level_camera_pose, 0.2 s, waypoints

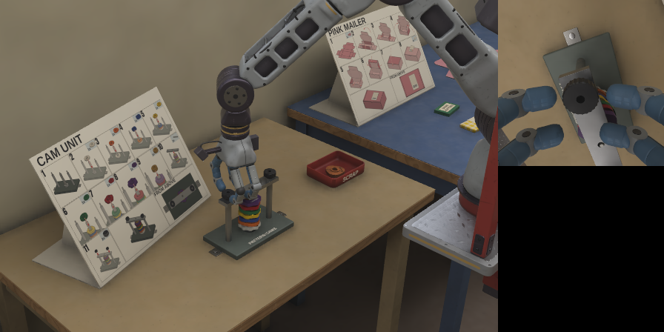R -25 839 1358, 0 100 0, -47 0 88, 38, tips 18 -26 130, 18 28 131, -18 23 130, -18 -23 130. Base. Camera 1746, 0 49 87, 100 -1 0
R494710589500600500453500588038t500500500i500500500m500500500r500500500 B500500500

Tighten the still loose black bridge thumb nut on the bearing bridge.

R492710591500600500414500551035i500498500r500499501
